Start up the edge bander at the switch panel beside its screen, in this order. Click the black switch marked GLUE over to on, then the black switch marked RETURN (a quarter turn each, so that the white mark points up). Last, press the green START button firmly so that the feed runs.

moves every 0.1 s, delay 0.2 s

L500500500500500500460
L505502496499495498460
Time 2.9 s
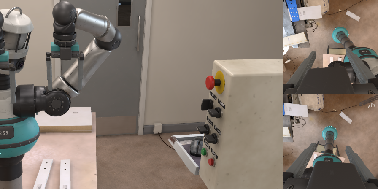C522 R405624526500600500403500476080e344585545 L448623560501600500403501476080e477594612

L512504491496487496460
L523508483493475492500
L535511477489464488500
L543512475487458486460
L547512476486457485467e494496501
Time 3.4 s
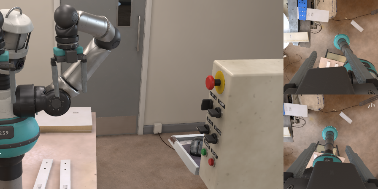C522 R405624526500600500403500476080e344585545 L457627553513599492417506444066e476593613

L549511479485457485500e499498496
L550511482484457485500e505501491
L551511485483457484500e509504487
L551510487481458483500e506502486
L550509490480460482500e507502485
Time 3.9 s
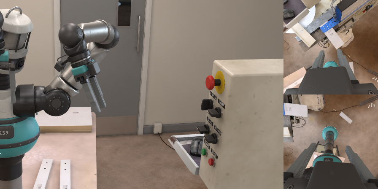C522 R405624526500600500403500476080e344585545 L483632541547587489484496401033e476593610

L548509493479461481500e505501483
L547509495477464480500e509505482
L546508496476467479500e509506482
L545507498474469478500e506504481
L542506500473472477500e503503480
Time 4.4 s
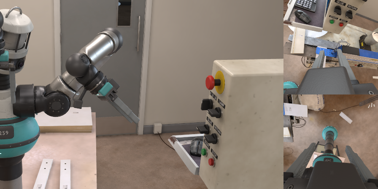C522 R405624526500600500403500476080e344584545 L509637537577563501541451423033e480595601

L539506500473476476500e504505480
L539507501472479475500
L536506502473484476500
L531505502476488478500
L523504502481492482500
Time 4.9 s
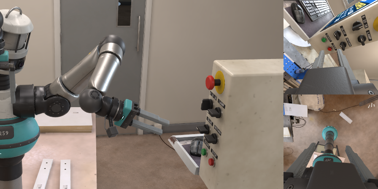C522 R405624526500600500403500476080e344585546 L530641536594531514533408478033e483598590

L516503502486495487500
L508502501492498493500
L503500501
L500500501499500499500
L500500500
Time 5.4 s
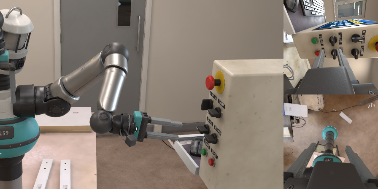C522 R405624526500600500403500476080e344585546 L538642537597515517515401502033e485602586

hold
hold
L508500503501498497500
L520501508502496491497
L529502511502495489500
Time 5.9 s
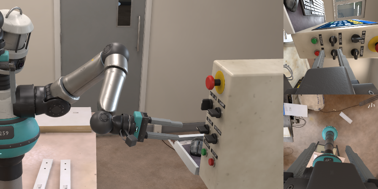C522 R405624527500600500403500476080e344585545 L540642538597511519511401502033e485602585

L533502512502496491495
L531500511501498495500
L526499508500499498474
L517499505
L508501502
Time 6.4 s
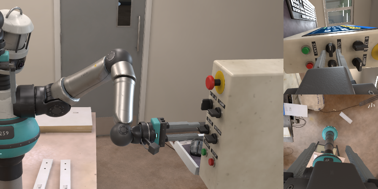C522 R405624527500600500403500476080e344585545 L555643542597500524500400501017e489607583

hold
hold
L503499501503500501500
L503499501520500505500e498497499
L503499501538500511500e498497499
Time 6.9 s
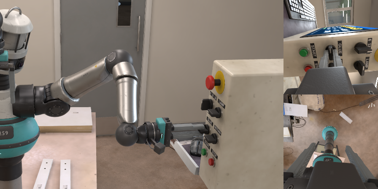C522 R405624526500600500403500476080e344585545 L556643542597500525501400496011e489607584

L503499501549500514500e499498500
L503499501553500515500e499499500
L503499501555500516500e498498500
L503499501554500516500e499499501
L503499501553500515500e501500502
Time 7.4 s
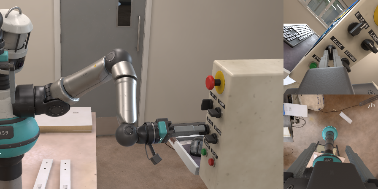C522 R405624526500600500403500476080e344585545 L556643542597500525519437425011e488606583

L503499501548500514500e503502503
L503499500530500509500
hold
L503499500502500501500
hold
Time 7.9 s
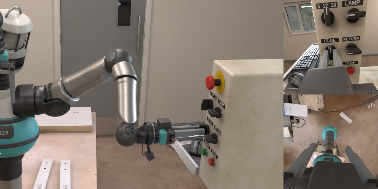C522 R405624526500600500403500476080e344584545 L556643543597500524524499403011e488606583

L501501500500500500500
hold
hold
hold
L501500500
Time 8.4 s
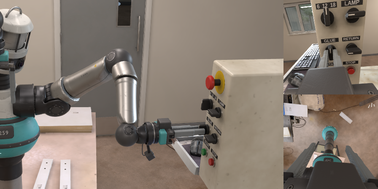C522 R405624526500600500403500476080e344584545 L556643543597500524524499403011e488606583

hold
hold
hold
L501500500500500500516
hold
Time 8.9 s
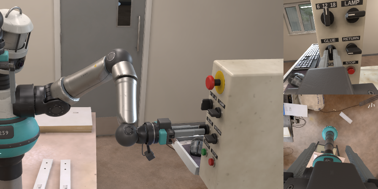C522 R405624526500600500403500476080e344584545 L556643543597500524524499403011e488606583

hold
hold
L499500500
L494500498499500500500
L487499496497500499500
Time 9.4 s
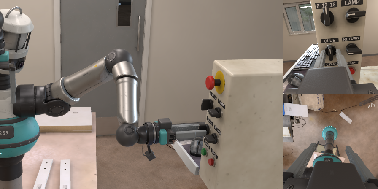C522 R405624526500600500403500476080e344584545 L556643543597500524524499403027e488606583

L484499492488500497500
L485500489475500493503
L491500485462500489500
L497500481452500486500
L502501479447500485500
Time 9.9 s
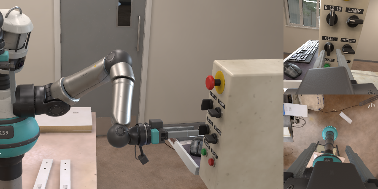C522 R405624526500600500403500476080e344584545 L550643538597500524523463410030e489608580

L505501478446500485500e510521490
L508500481449501485500e505514489
L510500486453501486497e502509490
L513499491464501490500
L517500498478500494500
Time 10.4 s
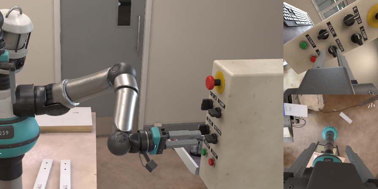C522 R405624526500600500403500476080e344584545 L552643528597500524505402479027e492616574

L518500503489500497500
L515500504496501499473
L510499503
L505499501
hold
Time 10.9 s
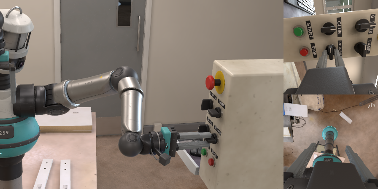C522 R405624526500600500403500476080e344584545 L560643528597501524500400501011e494619576

L502500501
hold
hold
L502500501520500505500
L502500501540500511500
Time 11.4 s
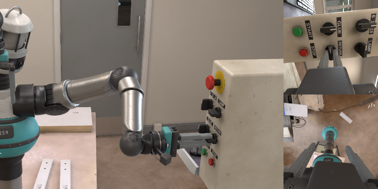C522 R405624526500600500403500476080e344584545 L560643528597501524500400501011e494619576

L502500500550500514500e491489493
L502499500554500515500
L502499500555500515500
L502499500555500515500e494494496
L502499500553500514500e501501500
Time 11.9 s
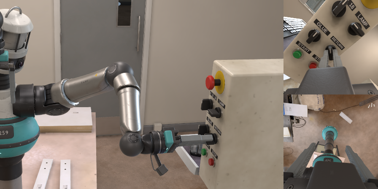C522 R405624527500600500403500476080e344584545 L560643528597501524519437425011e489613572

L502499500548500513500e501501500
L502499500531500508500
hold
hold
hold
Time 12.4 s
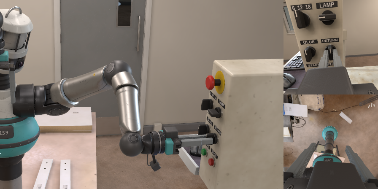C522 R405624526500600500403500476080e344584545 L560643528597501524524499403011e489612572

L501500500500500500500
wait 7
L500500500500500500516
hold
hold
hold
L498500499
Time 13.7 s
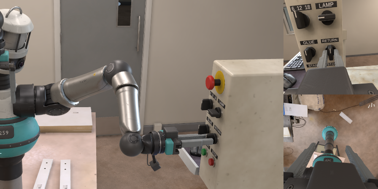C522 R405624526500600500403500476080e344584545 L560643528597501524524499403025e489612572

L490501496
L481503495
L479511499
L483520506500500500473
L490530517
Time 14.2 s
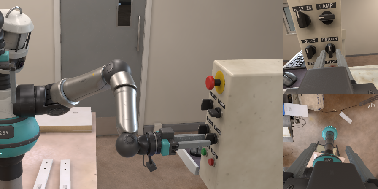C522 R405624526500600500403500476080e344584545 L555644527597501524524499403027e487612570

L496534526
L502532529
L507526526e513512514
L512516520
L514508513
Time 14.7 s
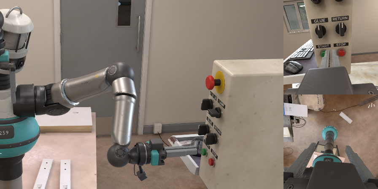C522 R405624527500600500403500476080e344584545 L552660538597500524524499403000e492616575

L509502506
hold
hold
hold
L506500501
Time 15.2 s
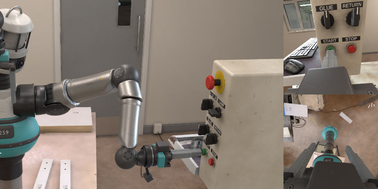C522 R405624526500600500403500476080e344584545 L556663542597501524524499403000e494618578

L511500503
L511500504
L509500503
L508500503
hold
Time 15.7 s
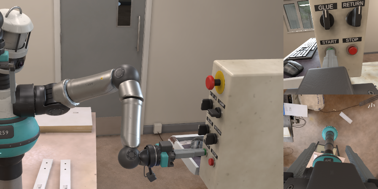C522 R405624526500600500403500476080e344584545 L559663543597501524524499403000e495618578

hold
hold
hold
L499500500
L488500497500500499540
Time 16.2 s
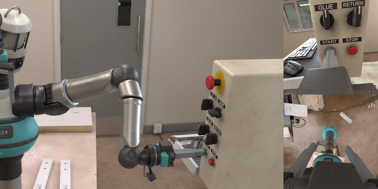C522 R405624526500600500403500476080e344584545 L559663543597501524524499403000e495618578

L474500493500500499540
L464500490501500500540
L463499489500500500540
L468500491500499500540e495500488
L477501493500499500540
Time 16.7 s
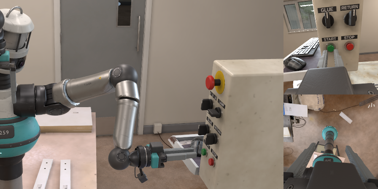C522 R405624526500600500403500476080e344584545 L547663540597500524524500403025e492616573

L485501496500500500540
L492500498500500500533
hold
hold
hold
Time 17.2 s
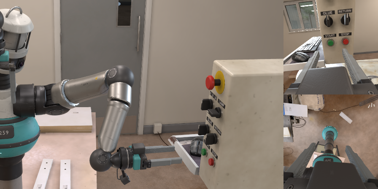C522 R405624526500600500403500476080e344584545 L538663538597500524524499403070e490616570

hold
hold
hold
hold
hold
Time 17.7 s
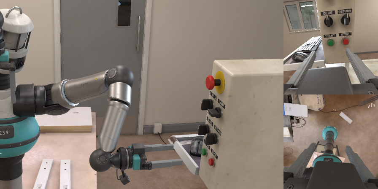C522 R405624526500600500403500476080e344584545 L538663538597500524524499403080e490616570

hold
hold
hold
hold
hold
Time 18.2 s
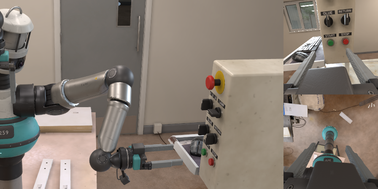C522 R405624526500600500403500476080e344584545 L538663538597500524524499403080e490616570

hold
hold
hold
hold
hold
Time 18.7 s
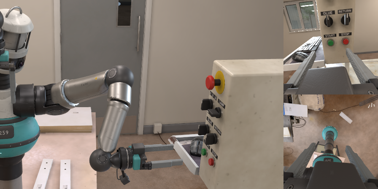C522 R405624526500600500403500476080e344584545 L538663538597500524524499403080e490616570

hold
hold
hold
hold
hold
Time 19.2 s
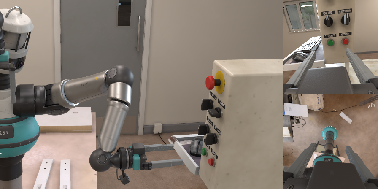C522 R405624526500600500403500476080e344584545 L538663538597500524524499403080e490616570

hold
hold
hold
hold
hold
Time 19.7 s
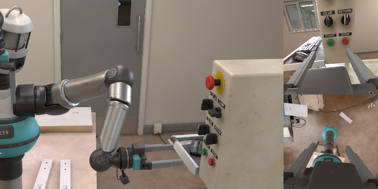C522 R405624526500600500403500476080e344584545 L538663538597500524524499403080e490616570

hold
hold
hold
hold
hold
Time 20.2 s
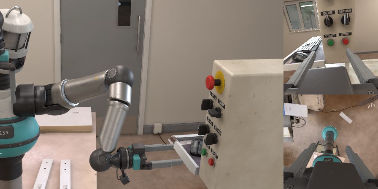C522 R405624526500600500403500476080e344584545 L538663538597500524524499403080e490616570

hold
hold
hold
hold
hold
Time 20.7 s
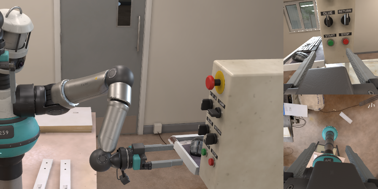C522 R405624526500600500403500476080e344584545 L538663538597500524524499403080e490616570

done
